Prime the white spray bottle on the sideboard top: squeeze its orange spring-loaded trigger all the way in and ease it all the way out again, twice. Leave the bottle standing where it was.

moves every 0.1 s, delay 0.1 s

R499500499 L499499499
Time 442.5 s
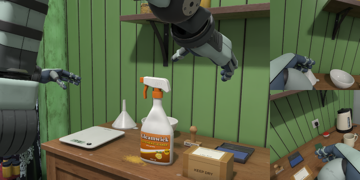C509 R533505382489550586598518502081t513490603i518589604m503590605r489590602e460457361 L443531499586546479467520408081t513510603i518411604m503411605r489410602e324502476

Le500506502
Le498514505
R500499499 Le498518506
Le499519506
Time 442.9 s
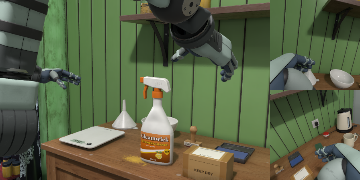C509 R533505382489550586598518502081t513490603i518589604m503590605r489590602e460457361 L443531499586547479467520408081t513510603i518411604m503411605r489410602e323505477

Le499520506
Le500520506
Le501517505
Le501515504
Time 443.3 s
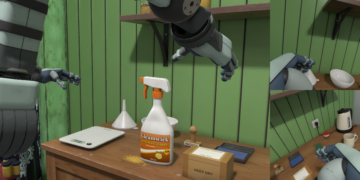C509 R533505382489550586598518502081t513490603i518589604m503590605r489590602e460457361 L443531499586546479467519408081t513510603i518411604m503411605r489410602e323513480

Le502515504
Le502516504
Le503516504
Le502514503
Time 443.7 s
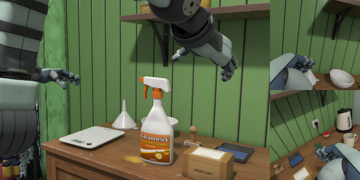C509 R533505382489550586598518502081t513490603i518589604m503590605r489590602e460457361 L443531499586546479467519408081t513510603i518411604m503411605r489410602e323519481

Le503513503
Le503515503
Le505516505
Le505517503
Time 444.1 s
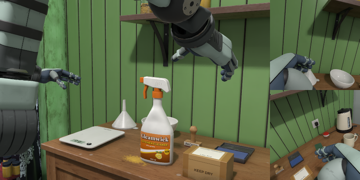C509 R533505382489550586598518502081t513490603i518589604m503590605r489590602e460457361 L442531499586546479467519408081t513510603i518411604m503411605r489410602e324526482

L502500497503501501500
L506498490509503505500
L512498482517505509500
L519499475526508514500e529493512
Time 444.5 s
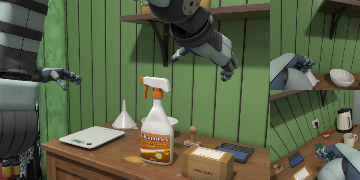C509 R533505382489550586598518502081t513490603i518589604m503590605r489590602e460457361 L444531497583552481463526411081t513510603i518411604m503411605r489410602e327529484

L523500471532510517500
L525501469534511517500
L525501469534511516500
L525501468535512516500
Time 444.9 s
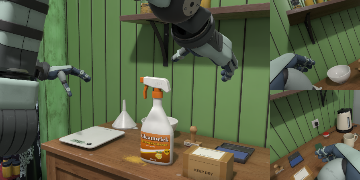C509 R533506382489550586598518502081t513490603i518589604m503590605r489590602e460457361 L453533486567574499443551435081t513510603i518411604m503411605r489410602e340524489

L525502467535512516500
L525503466535512515500e550479499
L525503466535512514500e551481495
L526504466536512514500
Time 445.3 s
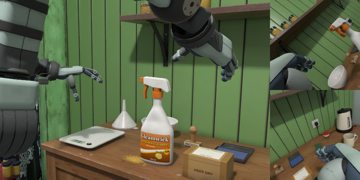C509 R533506382489550586598518502081t513490603i518589604m503590605r489590602e460457361 L464534473552580529423559476081t513510603i518411604m503411605r489410602e360515490

L526504466536511513500
L527505466536511513500
L528505467536511512500e551483475
L529505468536510512500e552491472
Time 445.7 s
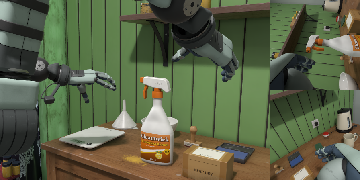C509 R533506382489550586598518502081t513490603i518589604m503590605r489590602e460457361 L475535460545566560412544519081t513510603i518411604m503411605r489410602e382505483

L531506470536509512500e549493469
L534506472537508512500e545491464
L536505475537507511500e541490460
L539505476536505512500e539492455
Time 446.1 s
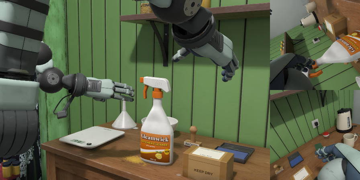C509 R533506382489550586598518502081t513490603i518589604m503590605r489590602e459457361 L489537448546535582411510545081t513510603i518411604m503411605r489410602e402501469

L538505478534503511500
L532504483527501509500
L522502489518500507500
L510501494509500504500
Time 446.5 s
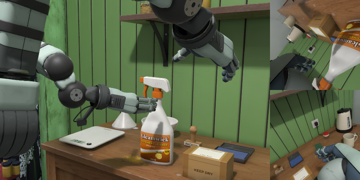C509 R533506382489549586598519502081t513490603i518589604m503590605r489590602e459457361 L505538440546503589414476545081t513510603i518411604m503411605r489410602e417498450

hold
hold
R498499500
L499499500
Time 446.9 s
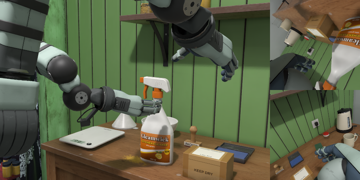C509 R533505382489550586598518502081t513490603i518589604m503590605r489590602e459457361 L506538440546500589415472544081t513510603i518411604m503411605r489410602e419498446

Lt500499500i500501500m500501500r500501500
L504499509t500496501i500504501m500504500r500504500
L511499520500499500500t500496501i500502501m500502500r500504500
L515499528i500502501m500503500r500503500
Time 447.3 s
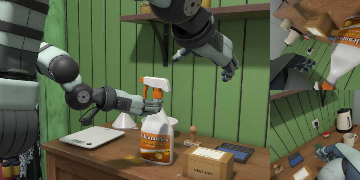C509 R533506382489549586598518502081t513490603i518589604m503590605r489590602e459457361 L508538442545500589414472544081t513508604i518414605m503413605r490412602e419497446

L515498529e495501510
L512498524
L507499517
L503498509
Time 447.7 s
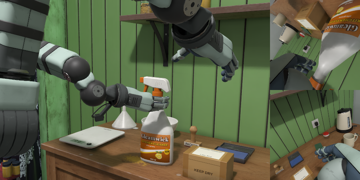C509 R533506382489550586598519502081t513490603i518589604m503590605r489590602e459457361 L514538453545500590414472543079t513506604i518415605m503414605r490414602e417498450

L500498504i500499500
hold
hold
hold
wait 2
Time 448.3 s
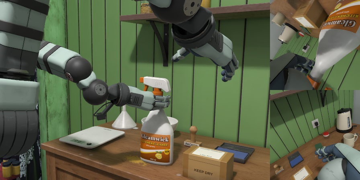C509 R533506382489549586598518502081t513490603i518589604m503590605r489590602e459457361 L515538455545500589414472543079t513506604i518415605m503414605r490414602e417497450

L497499499
hold
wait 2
Lt500497500i500501500m500503500r500502500
Lt500494500i500503500m500505500r500505500
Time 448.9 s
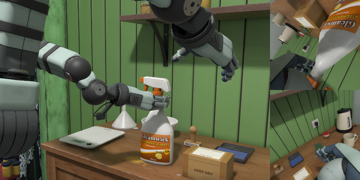C509 R533506382489550586598518502081t513490603i518589604m503590605r489590602e459457361 L515538455545500589414472543079t513506604i518415606m503415605r490414602e416497450

Li500502500m500505500r500505500
Lt500495500i500499499m500505500r500505500
Lt500495500i500493498m500505500r500505500
Lt500495500m500505500r500505500
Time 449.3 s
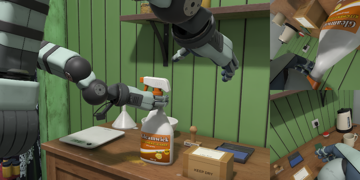C509 R533506382489549586598519502081t513490603i518589604m503590605r489590602e459457361 L515538454545500589414472543067t513500604i517420607m503421605r490420602e416497450

Lt500495500m500505500r500505500
Lt500499500m500505500r500505500
Lm500505500r500505500
Lt500498500i500499500m500501500r500499500
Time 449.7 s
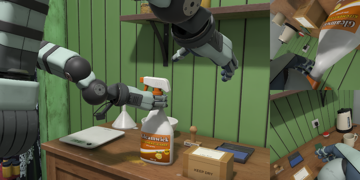C509 R533506382489550586598518502081t513490603i518589604m503590605r489590602e459457361 L514538455545500589414472543064t513497604i517414605m503426605r490426602e416497450

Lt500494500i500501500
hold
hold
Li500501501m500502500r500501500
Lt500495500m500503500
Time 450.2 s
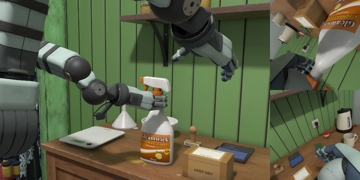C509 R533505382489550586598518502081t513490603i518589604m503590605r489590602e459457361 L514538455545500589414472543063t513495604i517415605m503425605r490425602e416497450

hold
hold
L500500499t500492500i500501500
Lt500483499i500505501m500505499
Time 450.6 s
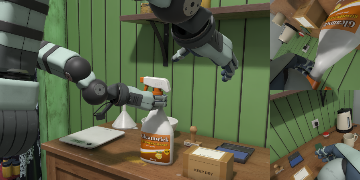C509 R533506382489550586598518502081t513490603i518589604m503590605r489590602e459457361 L514538455545500589414472543061t513495604i517418606m503426605r490426602e416497450

L501501498t501473497i500510502m500508499
L501501498t501471495i500511501m500509498
Lt501474495i500511501m500511499
L500500499i500513499m501513498r500504500
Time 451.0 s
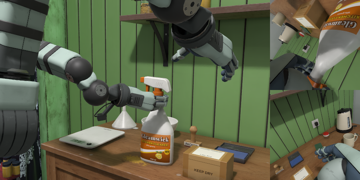C509 R533506382489550586598518502081t513490603i518589604m503590605r489590602e459457361 L515538454545500589414472543043t514482604i517425608m503430605r490426602e417497450

L500500499t499482495i500514498m501514498r500506500
L500500499t499481495r500506500
L500500499t498479494m501513497r500505500
hold
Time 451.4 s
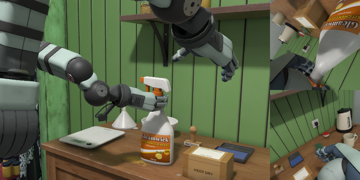C509 R533506382489550586598519502081t513490603i518589604m503590605r489590602e459457361 L516539454545500589414472543039t515482604i516429606m503433605r490432602e417498449

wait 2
L498499499t498488497i501505499m500506499r500501500
L497499500t500499500i500499500m500500501r500499500
Lt500501500m500499500
L496498501500500500500
L496498500t499496499i500501500m500500499r500499500
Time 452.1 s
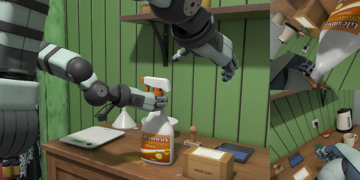C509 R533506382489550586598518502081t513490603i518589604m503590605r489590602e459457361 L516539454545500589414472543047t516488605i516426606m503431606r490432602e417498449

L496498501t498495500i500501501r500499500
L496498501t497497500i500497501m501498500r500495500
L495497501t496503500i501495500m501495500r500493500
Lt494505499i502491498m501495500r500493500
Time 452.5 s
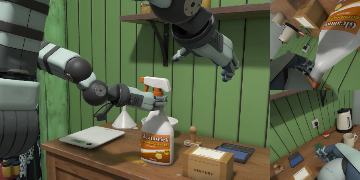C509 R533506382489550586598519502081t513490603i518589604m503590605r489590602e459457361 L515538455545500589414472543055t517493605i516422607m503427605r489428602e417497450

Lt493505500i502491498m501497500r500497500
hold
Lt500501500i500503500m500501500r500501500
Li500509501r500501500
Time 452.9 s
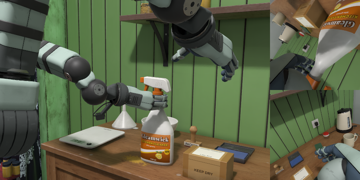C509 R533506382489549586598518502081t513490603i518589604m503590605r489590602e459457361 L514538455545500589414472543067t511497604i518413605m504423605r489422602e416497450

Lt502496500i500506501m500505500r500505500
L499500500t501495500i500505500m500505500
L500500499t501495500i500499500m499500500r500504500
L500500499i500501500m500501500r500501500
